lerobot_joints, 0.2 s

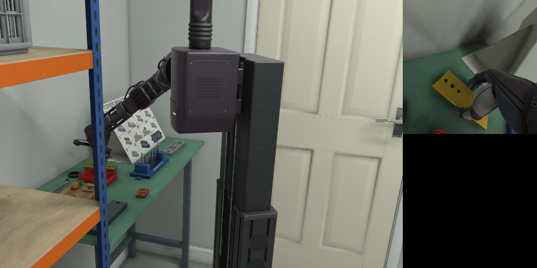R joints 28 62 -62 54 42 -64 121, 330 -598 23, -1 -2 -100, -34 -94 2, 45, tips 12 10 105, 20 67 105, 5 67 105, -8 34 49, -18 34 43. Torso joints 797. Base. Camera 319 1023 663, -25 -92 -30, -97 25 4
{"j1.pos": 27.6, "j2.pos": 61.8, "j3.pos": -61.6, "j4.pos": 54.4, "j5.pos": 41.9, "j6.pos": -64.4, "j7.pos": 121.0, "grip.pos": 56, "thumb_x.pos": 12.4, "thumb_y.pos": 9.6, "thumb_z.pos": 104.5, "index_x.pos": 20.1, "index_y.pos": 67.0, "index_z.pos": 105.4, "middle_x.pos": 5.3, "middle_y.pos": 67.0, "middle_z.pos": 105.4, "ring_x.pos": -8.0, "ring_y.pos": 34.1, "ring_z.pos": 48.6, "little_x.pos": -17.9, "little_y.pos": 33.8, "little_z.pos": 43.4, "t1.pos": 797.5, "forward.pos": 0.0, "left.pos": 0.0, "turn_left.pos": 0.0}

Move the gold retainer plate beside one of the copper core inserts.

{"j1.pos": 23.9, "j2.pos": 70.5, "j3.pos": -61.7, "j4.pos": 72.0, "j5.pos": 40.6, "j6.pos": -67.6, "j7.pos": 125.6, "grip.pos": 37, "thumb_x.pos": 13.9, "thumb_y.pos": 31.0, "thumb_z.pos": 101.3, "index_x.pos": 19.1, "index_y.pos": 57.1, "index_z.pos": 104.2, "middle_x.pos": 5.4, "middle_y.pos": 56.6, "middle_z.pos": 102.9, "ring_x.pos": -8.0, "ring_y.pos": 34.7, "ring_z.pos": 47.9, "little_x.pos": -17.6, "little_y.pos": 33.9, "little_z.pos": 43.7, "t1.pos": 797.8, "forward.pos": 0.0, "left.pos": 0.1, "turn_left.pos": 0.0}
